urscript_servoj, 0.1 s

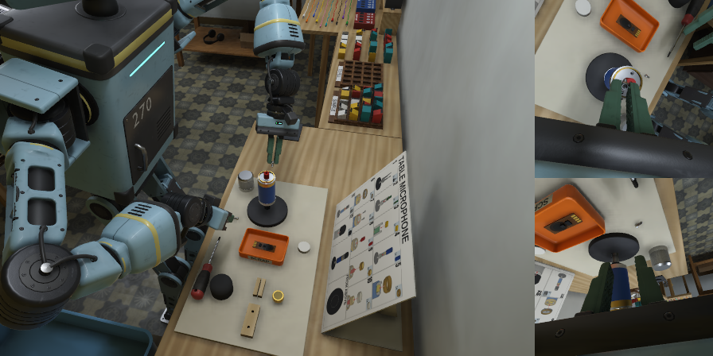R joints 87 61 -115 133 -130 31 10, 311 -135 138, 19 60 -78, -96 27 -3, 27. L joints 134 10 -146 109 -25 18 -36, 408 27 224, -2 -44 -90, -94 -30 17, 8. Torso joints 501. Base. Camera 582 -688 889, -18 68 -71, 97 24 -2
servoj([1.5244, 1.0676, -2.0008, 2.3168, -2.2732, 0.5335, 0.1745]) # right
rq_move(193) # right
servoj([2.3430, 0.1829, -2.5479, 1.8949, -0.4327, 0.3220, -0.6303]) # left
rq_move(236) # left
set_torso([0.501])
set_base([0.000, 0.000, 0.0000])

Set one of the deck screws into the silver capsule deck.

servoj([1.4477, 1.0474, -1.9773, 2.3186, -2.3851, 0.5497, 0.2473]) # right
servoj([2.4238, 0.0309, -2.5542, 1.8965, -0.6685, 0.4358, -0.2813]) # left
rq_move(240) # left
set_base([0.000, 0.000, -0.0002])
